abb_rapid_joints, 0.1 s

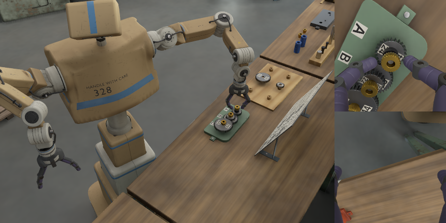R joints -27 142 21 126 -48 25 69, 315 -354 237, 0 0 -100, 0 100 0, 126, tips 0 -74 146, 0 74 147. L joints 38 89 -54 103 -73 -5 -20, 247 545 67, 0 0 -100, 54 84 0, 35, tips 0 26 146, 0 -26 146. Torso joints 553. Base. Camera 1239 -347 1308, -65 33 -69, 50 86 -6
T_ROB_R: MoveAbsJ [-26.6,142.1,20.9,126.1,-48.2,25.4,68.5], vmax, fine, tool0;
T_ROB_R: g_MoveTo 126.1;
T_ROB_R: Set_thumb [0.0,-74.4,146.1];
T_ROB_R: Set_index [0.0,73.7,146.7];
T_ROB_L: MoveAbsJ [37.7,88.5,-54.0,103.0,-73.4,-5.0,-19.7], vmax, fine, tool0;
T_ROB_L: g_MoveTo 35.2;
T_ROB_L: Set_thumb [0.0,26.1,145.6];
T_ROB_L: Set_index [0.0,-25.7,146.3];
Set_torso [552.8];
Set_base [0.0,0.0,0.0];

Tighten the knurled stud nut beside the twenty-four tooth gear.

T_ROB_L: MoveAbsJ [37.1,88.2,-53.2,102.7,-73.7,-5.1,6.6], vmax, fine, tool0;
T_ROB_L: g_MoveTo 35.1;
T_ROB_L: Set_thumb [0.0,26.4,145.4];
T_ROB_L: Set_index [0.0,-25.8,146.3];
Set_base [0.0,0.1,0.0];
